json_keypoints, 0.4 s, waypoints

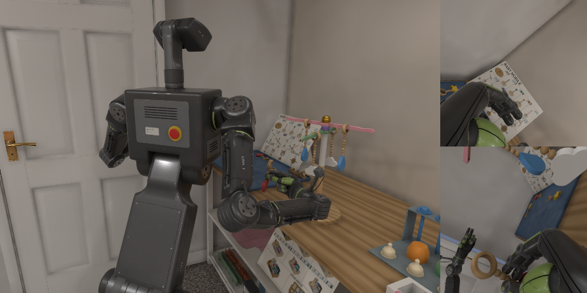R 162 -302 997, 10 98 14, 99 -8 -11, 5, tips 15 36 124, 24 56 126, 6 56 125, -10 43 56, -22 42 51. L 514 107 1125, 13 -99 0, -99 -13 -2, 30, tips 15 -24 125, 24 -70 125, 7 -69 125, -10 -40 66, -22 -39 59. Base. Camera -833 -509 1383, 89 36 -27, 38 -93 0
{"right": {"points": [149.8, -420.1, 980.2, 149.1, -300.8, 998.7, 174.0, -302.9, 995.9], "thumb": [14.8, 36.1, 124.3], "index": [23.8, 55.9, 125.6], "middle": [5.8, 56.4, 125.5], "ring": [-10.1, 43.5, 55.7], "little": [-21.8, 41.8, 50.7]}, "left": {"points": [497.9, 225.7, 1124.7, 488.9, 103.4, 1124.4, 538.9, 110.1, 1125.7], "thumb": [15.2, -24.2, 124.8], "index": [24.2, -69.7, 125.4], "middle": [6.5, -69.5, 125.3], "ring": [-10.0, -40.2, 66.1], "little": [-21.6, -38.9, 59.4]}, "base": [0.0, 0.0, 0.000]}

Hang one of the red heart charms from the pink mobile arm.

{"right": {"points": [111.5, -558.1, 1005.3, 144.2, -444.7, 1029.2, 162.9, -451.4, 1026.9], "thumb": [16.0, 47.7, 120.7], "index": [22.6, 50.0, 123.6], "middle": [5.9, 51.5, 123.1], "ring": [-10.2, 43.7, 55.6], "little": [-21.4, 41.8, 50.7]}, "left": {"points": [497.8, 225.1, 1125.0, 488.8, 102.8, 1124.6, 538.7, 109.6, 1125.8], "thumb": [15.2, -24.3, 124.8], "index": [24.1, -70.5, 125.4], "middle": [6.5, -70.2, 125.4], "little": [-21.3, -38.9, 59.4]}, "base": [-0.1, -0.1, 0.000]}
